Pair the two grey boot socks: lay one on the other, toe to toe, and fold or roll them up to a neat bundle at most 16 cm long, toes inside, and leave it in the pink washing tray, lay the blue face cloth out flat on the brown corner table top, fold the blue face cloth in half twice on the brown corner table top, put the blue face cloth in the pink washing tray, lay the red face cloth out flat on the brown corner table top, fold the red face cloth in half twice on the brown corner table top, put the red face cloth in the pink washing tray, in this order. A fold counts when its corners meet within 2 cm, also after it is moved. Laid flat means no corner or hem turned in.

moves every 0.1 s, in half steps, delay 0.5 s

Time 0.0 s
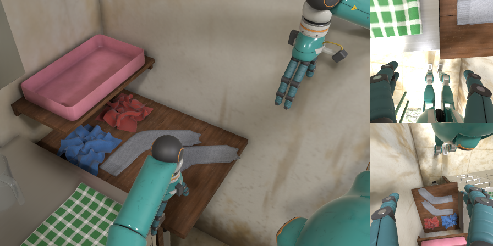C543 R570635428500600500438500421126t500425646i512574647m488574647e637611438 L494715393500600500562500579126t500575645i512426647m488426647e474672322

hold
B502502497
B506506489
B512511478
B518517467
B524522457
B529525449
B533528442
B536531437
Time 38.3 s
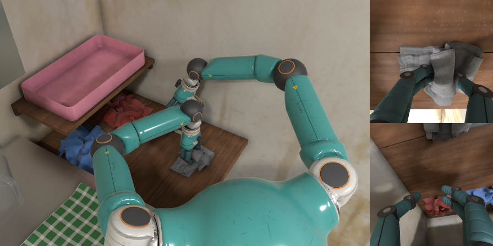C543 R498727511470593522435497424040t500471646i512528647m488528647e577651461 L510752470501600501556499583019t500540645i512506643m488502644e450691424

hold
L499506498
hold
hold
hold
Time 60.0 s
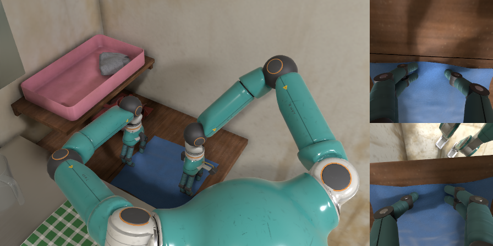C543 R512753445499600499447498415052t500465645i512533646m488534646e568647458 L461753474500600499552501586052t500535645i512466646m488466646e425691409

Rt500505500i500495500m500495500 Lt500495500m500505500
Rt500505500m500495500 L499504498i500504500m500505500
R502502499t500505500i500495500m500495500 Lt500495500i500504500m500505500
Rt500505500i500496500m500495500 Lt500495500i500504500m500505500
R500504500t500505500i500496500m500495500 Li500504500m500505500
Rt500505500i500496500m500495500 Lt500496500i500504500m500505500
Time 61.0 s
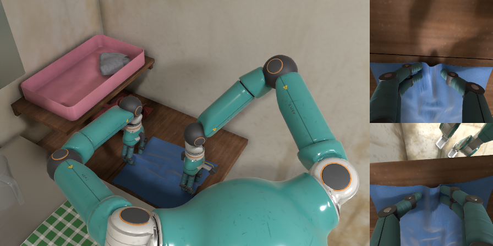C543 R512753445500600499447499415035t500472646i512524646m488524646e568646458 L461753474500600499552501586034t500526645i512475646m488475647e425691409

Ri500496500m500495500 Lt500496500i500504500m500505500
Rt500506499i500496500m500495500 L499504498t500496500i500504500m500505500
Rt500506499i500496500m500495500 Lt500496500i500504500m500505500
Ri500496500m500495500 Lm500505500
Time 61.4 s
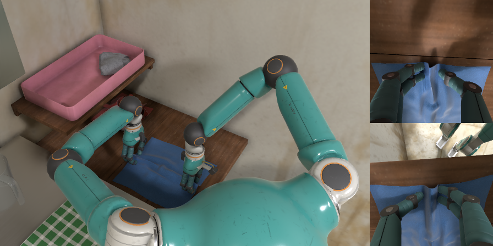C543 R512753445500600499447499415027t500476646i512520646m488519646e568646458 L461753474500600499552500586025t500522645i512479646m488480646e425691409

Rt500505500i500496500m500495500 L499506498t500496500i500504500m500505500
Rt500504500i500496500m500496500 Lm500505500
Rt500504500i500496500m500496500 L500504500t500497501i500503501m500505500
Rt500504500i500496500m500496500 Lt500497501i500503501m500505500
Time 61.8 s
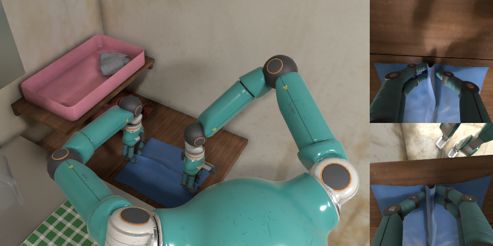C543 R512753445500600499447499415018t500480646i512516646m488514647e568646458 L461753474500600499552501586016t500518645i512484646m488485646e425691409

Rt500504500i500496500m500496500 L500506500t500496500i500504500m500505500
Rt500504500i500496500m500496500 Lt500495500i500505500m500505500
R500506500t500505500i500496500m500496500 L499506498t500495500i500505500m500505500
R500506500i500495500m500495500 Lt500500501i500505500m500505500
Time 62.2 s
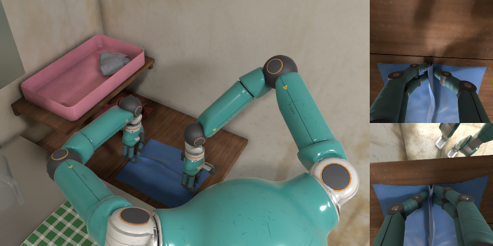C543 R512753445499600499447498415007t500486645i512511646m488508646e568647458 L461753474500600499552501586007t500513645i512488646m488491646e425691409

Rt500501500i500495500 Lt500501500i500505500
R501506502t500501499i500494499m500498499 Li500506500m500502499
R501504502t500505498i500496498m500496498 L500506500t500495498i500503499m500505498
Rt500512495i500493496m500492496 Lt500488496i500506497m500508496
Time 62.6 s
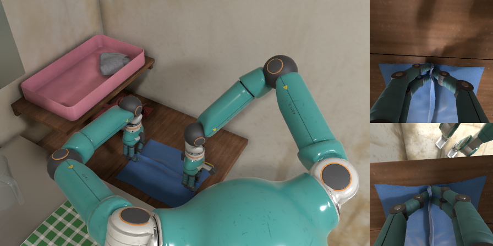C543 R512753445499600499447498415000t500489646i512508646m488505647e568646458 L461753475500600499552500586000t500510645i512492646m488495647e425691409

Rt500517492i500489494m500488494 Lt500483493i500509495m500513494
Rt500519491i500487494m500486493 L500504500t500483492i500511494m500514493
hold
Rm500487494 Lt500484492
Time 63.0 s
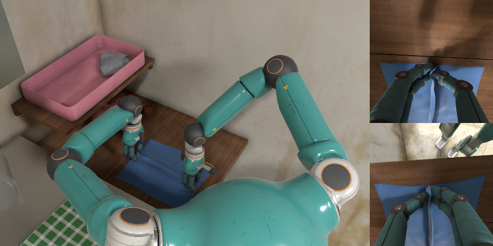C543 R512753445499600499447498415000t500488647i512505647m488504647e568646458 L461753474500600499552501586000t500511646i512496647m488497647e425691409

R502504499
L500506500
hold
L500506500498500501500
R501506502
hold
R500506500498500501500
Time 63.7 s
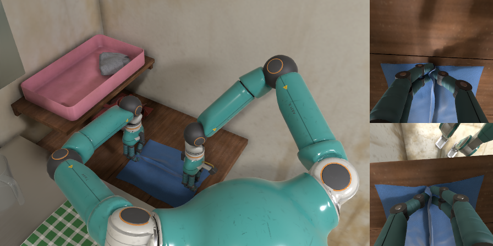C543 R512753445499600499447498415000t500489646i512506647m488504647e568646458 L461753474500600499552501586000t500509646i512496647m488497647e425691409

R502504499 L500506500498500501500
hold
R500504500497500499500 L499506498498500501500
hold
L500506500498500501500
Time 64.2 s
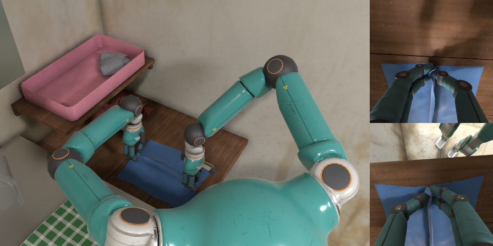C543 R512753445499600499447498415000t500489646i512506647m488504647e568647458 L461753474500600499552501586000t500509646i512496647m488497647e425691410

R502506499
hold
hold
R500504500
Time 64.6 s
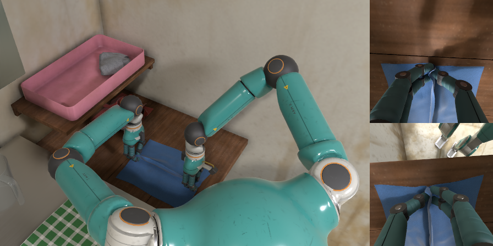C543 R512753445499600498447497415000t500489646i512506647m488504647e569647458 L461753474499600498552502586000t500509646i512496647m488497647e425691410

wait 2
R505484504502500499500 L502484504500500500500
R508460511504500498500 L507460510504500498500
R512434518505500497500 L514434517507500496500
R519424522508500494500 L517424523509500495500
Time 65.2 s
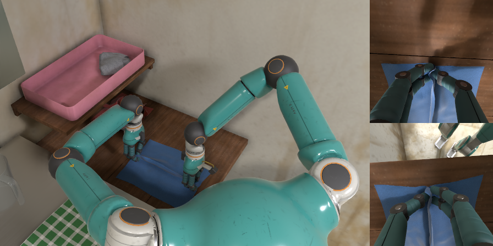C543 R512753445499600497447497415000t500489646i512506647m488504647e569647458 L461753474499600498552502586000t500509645i512496647m488497647e426691410

R527426533510500493500 L525424534510500493500
R534434546511500492500 L532432546511500492500
R539442556513500491500 L539442556514500492500
R542448561516500491500 L542448561516500491500
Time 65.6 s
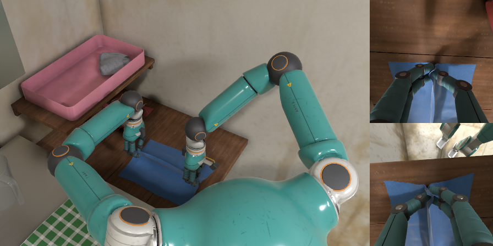C543 R513747447500600499447499415000t500491645i512504646m488504647e571644458 L462747476500600500552500586000t500509646i512496647m488497647e425689411

R541452560516500491500 L541454560514500492500
R537456555513500491500 L538456554514500492500
R533462548511500492500e520478487 L534462547511500492500
R528468539511500494500 L529468541510500493500
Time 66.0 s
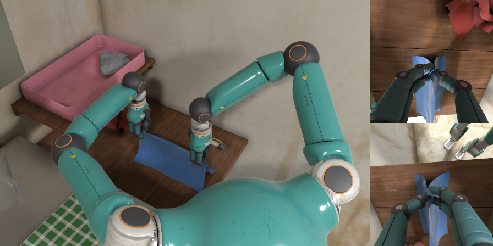C543 R520731455505600507448509415000t500491645i512504646m488504647e579634455 L469731485505600508551490585000t500509646i512496647m488497647e428682414

R522474532509500495500 L522474532509500495500
R516482525504500495500 L517482523507500496500
R508490514503500496500 L509490513
R502498504502500499500
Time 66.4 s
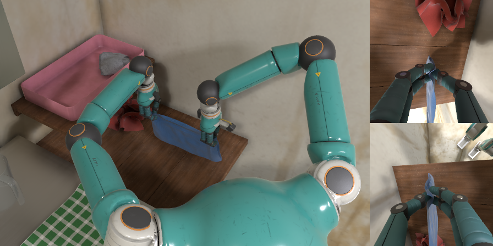C543 R530719470512597519449522417000t500491645i512504646m488504647e588627451 L479719499512597519550477583000t500509646i512496647m488497647e439676421

hold
hold
hold
hold
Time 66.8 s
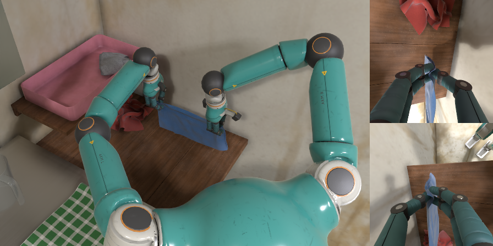C543 R534715475515596523449527418000t500491645i512504646m488504647e590625450 L482715504515596523550472582000t500509646i512496647m488497647e443674423

R491512482505500497500 L490512485505500497500
R478524464509500495500 L478526467510500497500
R467536447511500492500 L465538448512500493500
R462542438515500490500 L461542439513500491500
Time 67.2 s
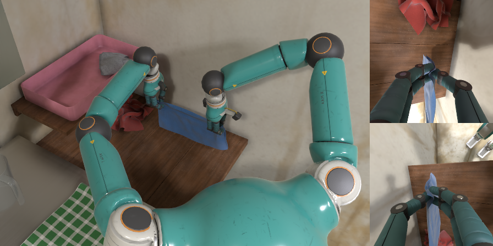C543 R534715475515596523449528418000t500491645i512504646m488504647e590625450 L482715504515596524550472582000t500509646i512496647m488497647e444673423

R461548437514500492500 L461548437511500492500
R464552438509500495500 L464552438511500494500
R465556439505502497500e414522483 L464554438507500496500
R463556440505500497500 L463556440504500495500
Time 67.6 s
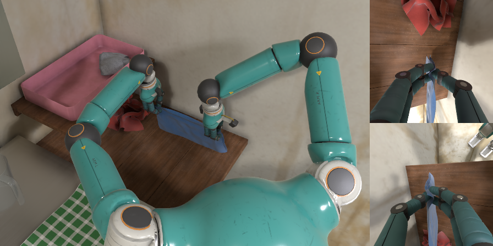C543 R530718470517595528450532420000t500491645i512504646m488504647e586624449 L479719500517594528549467581000t500509646i512496647m488497647e437677420

R465554439 L462556441
R466552441502500499500 L464554442502500499500
R467554443 L466556441
R467552443 L465552444
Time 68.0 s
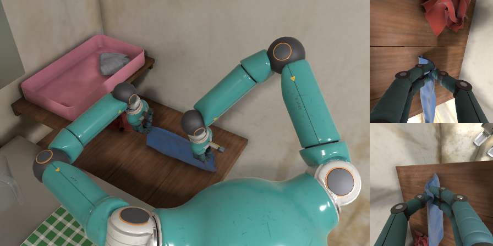C543 R521731455522590536452543423000t500491645i512504646m488504647e561627446 L470731484522590537547457577000t500509645i512496647m488497647e415688401

R470544448 L468542449
R474532455 L472534456
R477518462 L476520463
R484510470 L482508471
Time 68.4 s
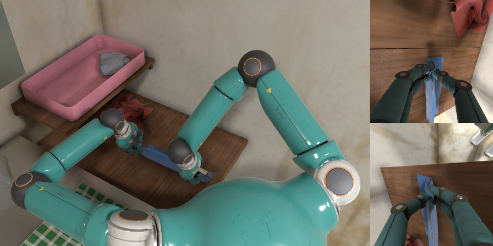C543 R514741443524589538453545424000t500491645i512504646m488504647e548633442 L463742473523589539546455576000t500509645i512496647m488497647e408692390

R491504482 L491502482
hold
hold
hold
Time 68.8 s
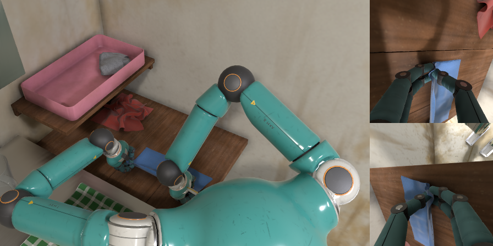C543 R507750432524589538453545424000t500491645i512504646m488504647e536642437 L456750462523589539546455576000t500509645i512496647m488497647e402693377

Rt500514493i500491495m500489494 Lt500486493i500509495m500511494
Rt500505497i500499498m500498497 Lt500495497i500500498m500502497
Rt500495499i500509500m500509499 Lt500505499i500491499m500491499
Rt500491500i500512500m500512500 Lt500509500i500489500m500488499
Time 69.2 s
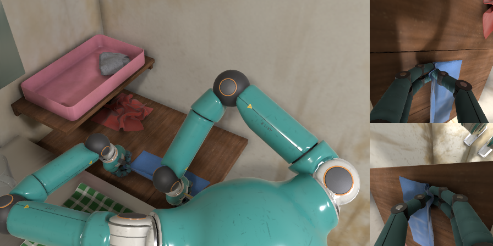C543 R505751429524589538453545424000t500491645i512504646m488504647e533643435 L455751459523589539546455576000t500509645i512496647m488497647e401692373

Rt500490501i500512501m500512501 Lt500510501i500488501m500487500
Rt500494501i500507501m500507501 Lt500506501i500493501m500492501
Ri500502500 Lm500497501
hold
Li500501500
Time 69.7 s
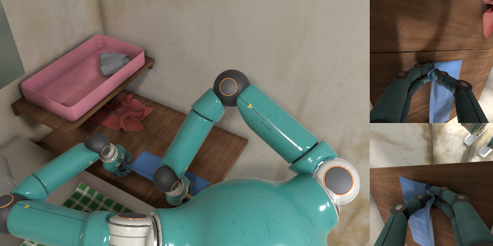C543 R505751429523590538453545424000t500490644i512508646m488507646e533643435 L455751459523589539546455577000t500510644i512492645m488493646e401692373

Rt500501500
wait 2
R497476495491500505500t500491500i500509500m500509500 L495476496489500506500t500508500i500491500m500492500
R493452495481498510500t500483500i500517500m500517500 L494454489481498510500t500517500i500483500m500483500
R489450517478482510500t500481500i500519500m500518500 L503450494480484506500t500518500i500481500m500481500
R487464539480464504500 L515464499479468500500t500513500
R481478553482454501500i500507500 L521476505483456493500
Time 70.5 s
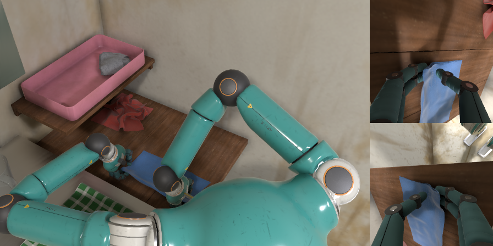C543 R505751429523590538453545424016t500483645i512516646m488516647e533643435 L455751459523589539546455577016t500518645i512484647m488484647e401692373

R479486563485450497500 L524488507485452490500
R480490565486448496500 L524492507488450491500
R480490565489448497500m500501500e534514525 L526490506488450491500
R480492565490448499500e533516523 L526492506488450491500
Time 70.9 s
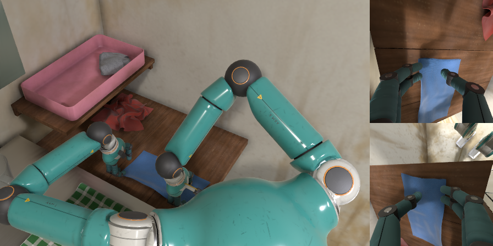C543 R503742431515595528458532415048t500467646i512531646m488532647e545638443 L455742457517594529540467585047t500533646i512469647m488468647e402687380

R480496565487446498500e528524523 L524494507490450490500
R480500565487446498500e522536524 L524500507490448490500
R480500568487448498500e519538522 L524502507488448491500
R480502565487448498500 L527504508487450489500
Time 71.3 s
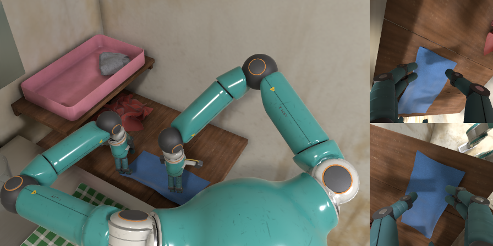C543 R500739443509597522489522403055t500463645i512535646m488535647e553641449 L459739458514596524509474596055t500537646i512464647m488464647e405688385

R480506565488446499500 L526506506489450488500
R479508563488448499500 L524506507490452490500
R480508561490450499500 L522508507489454492500
R483506552492456498500 L519508506491460491500
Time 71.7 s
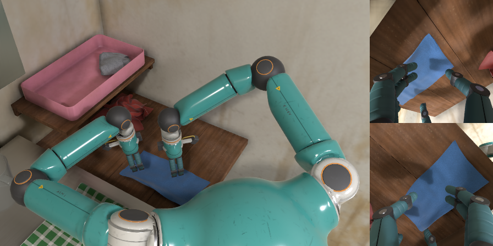C543 R495738457503599515529514405056t500463645i512536646m488536647e559646455 L465738459512597521470483594055t500537646i512464647m488464647e409690391

R485506544493462499500 L516506505492466493500
R487504534493470499500 L514504504493472495500
R491504525496478500500 L511502503495478496500
R496502514498488501500
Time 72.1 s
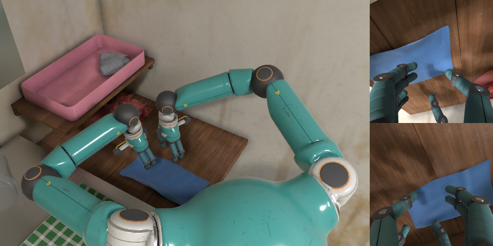C543 R491739473501600505566503425056t500463645i512536646m488536647e559658458 L471739461513598516433496574055t500537646i512464647m488464647e414693397

R499500503500496500500
R500500500 L500500500500500500500
hold
B499500500
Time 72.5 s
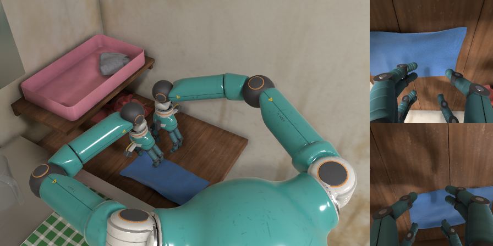C543 R488741482501600500582499443056t500463645i512536646m488536647e555664457 L474741462514598514418503557055t500537646i512464647m488464647e416694399

B490499499
B476498499
B464498498
L504494491 B461498498
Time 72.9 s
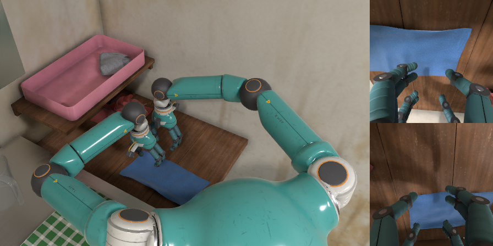C543 R488741484501600499585498448056t500463645i512536646m488536647e554665457 L475741462514598514415505553055t500537646i512464647m488464647e416695400

B469498498
B485499499
hold
hold
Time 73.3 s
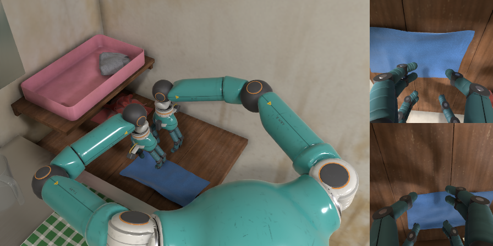C543 R490742480502600499585498448056t500463645i512536646m488536647e556665453 L476742459514598513415505553055t500537646i512464647m488464647e418695396

hold
hold
hold
hold
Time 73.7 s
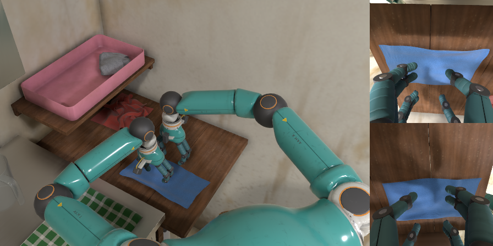C543 R496740466501600500585499447056t500463645i512536646m488536647e561665440 L483740445514598514416504554055t500537646i512464647m488464647e423695384

hold
R499512498 L499512498
R498538492 L497538495
R496556488 L496556493
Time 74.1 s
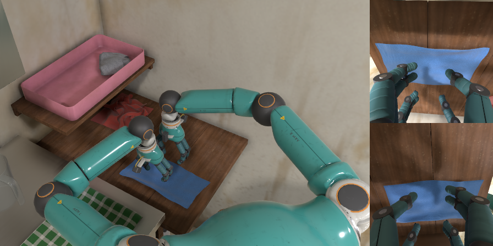C543 R495741468501600499585498447056t500463645i512536646m488536647e561665441 L482741447514598514416505553055t500537646i512464647m488464647e423695385

R495554491 L496552493
R496538493 L497532495
R500520496 L498514496
R500508500 L500504500
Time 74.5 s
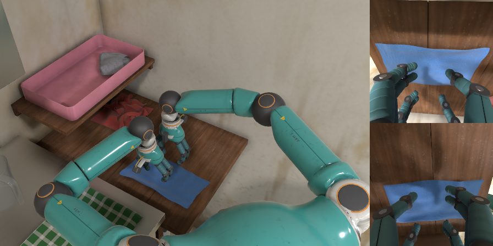C543 R495743467501600499585498447056t500463645i512536646m488536647e561667441 L482743446514598514416505553055t500537646i512464647m488464647e423697384

R502508499 L498506501
L498506501
L500506500
R502506499
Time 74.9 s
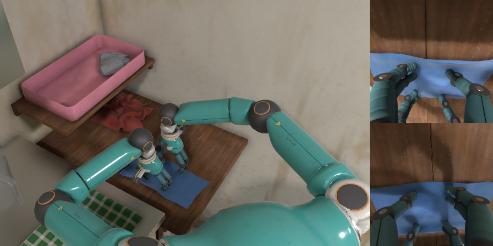C543 R494753466502600499585498447056t500463645i512536646m488536647e559672440 L481752445514598513416505553055t500537646i512464647m488464647e422700382

hold
Rt500499501
L498506501
Ri500501501
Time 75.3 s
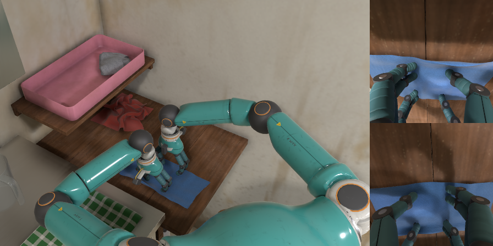C543 R494753466501600500585499447056t500463645i512536646m488536647e560672440 L481753445514598514416504553055t500537645i512464646m488464647e422701381

R500506500 Lt500501500
hold
hold
R502504499t500498500 L500504500
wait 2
R500504500500500500500t500503500i500497500m500496500 Lt500497501i500503501m500504500
Rt500505500i500495500m500495500 Lt500495500i500505500m500505499
Rm500495500 Lm500505500
R502506499t500505500i500495500m500495500 Lt500495500i500505500m500505500
Rt500505500i500494500m500494500 Lt500495500i500505500m500505500
Rt500505500 Lt500495500i500505500m500505500
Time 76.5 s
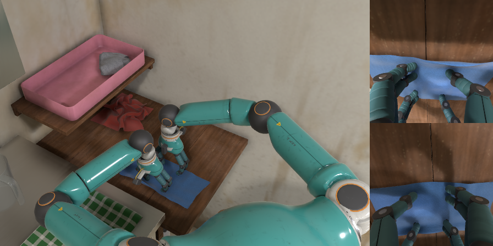C543 R494753466501600500585499447055t500463645i512536647m488535647e560672440 L481753445514598514416505554055t500537645i512464646m488464647e422701382

Rt500505500i500494500m500494500 L498506501499500498500t500495500i500505500m500505500
Rt500505500i500494500m500494500 Lt500495500i500505500m500505500
Rt500505500i500494500m500494500 L498506501497500499500t500495500i500505500m500505500
Rt500505500i500494500m500494500 Lt500495500i500505500m500505500
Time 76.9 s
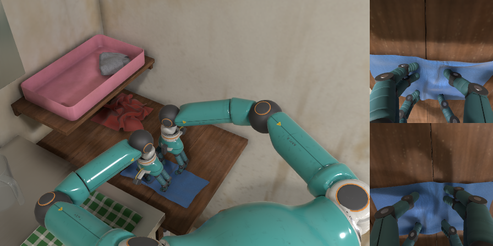C543 R494753465501600500585500447046t500468646i512531647m488530647e560672440 L481753445514598514416505553045t500532645i512468647m488470647e422701382

Rt500505500i500495500m500494500 L499506498499502498500t500495500i500505500m500505500
Rt500505500i500495500m500494500 L499506498498502496500t500495500i500505500m500505500
Rt500505500i500495500m500494500 Lt500495500i500505500m500505500
Rt500505500i500495500m500494500 L500506500496500497500t500496500i500505500m500505500
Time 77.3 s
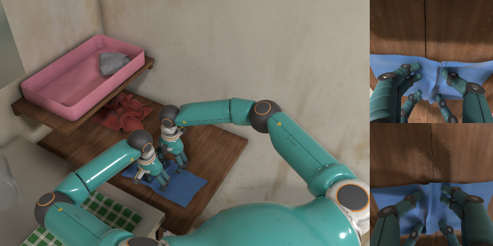C543 R494753465501600500585500447036t500472645i512526647m488524647e560672440 L481753445515598514416505553036t500527645i512472647m488475647e422701381

Rt500505500i500495500m500494499 L502504499495500496500t500496500i500505500m500505500
R501504502499500498500t500505500i500495500m500494499 L500506500t500496500i500505500m500505500
Rt500505500i500495500m500494499 L500506500498502496500t500496500i500505500m500505500
R502506499t500505500i500495500m500495500 L501506497498502496500t500496501i500505500m500505500
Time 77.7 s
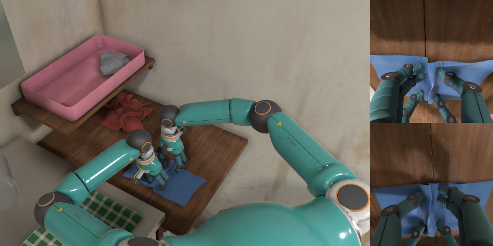C543 R494753465500600500585500447025t500477645i512521647m488518647e560672440 L481753445516598513416507554026t500522645i512477646m488481647e422701381

R502506499t500505500i500495500m500495500 L499506498t500496501i500505500m500505500
Rt500503500i500495500m500495500 Lt500496500i500505500m500505500
Rt500500499i500495500m500494500 Lt500495500i500505500m500505500
Ri500494500m500494500 Lt500495500i500505500m500506500
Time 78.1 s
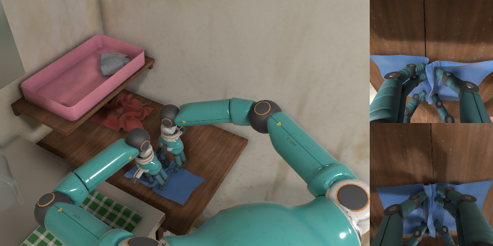C543 R494753466501600500585499447015t500482645i512515647m488512647e560672440 L481753445518598511416509554016t500517645i512482647m488486647e422701381

Ri500494499m500493499 Lt500495500i500505500m500506500
Rt500501500i500494499m500493499 Lt500494500i500506500m500507499
Rt500501500i500494499 Lt500499499i500506499
Rt500501500i500494500m500498499 Lt500495498i500504498m500507497
